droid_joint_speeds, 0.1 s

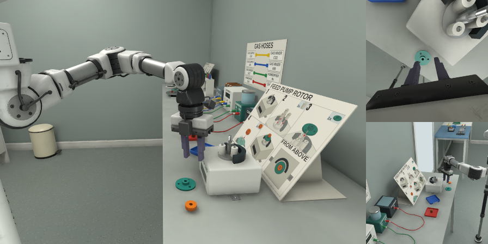R joints -5 105 90 115 80 82 -108, 509 -369 99, 4 -6 -100, -5 -100 6, 37. Torso joints 628. Camera 4 -609 382, 83 46 -31, 48 -88 1

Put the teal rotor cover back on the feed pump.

[-0.01, -0.04, 0.17, 0.12, -0.03, -0.07, -0.70, 0.64, 0.000]
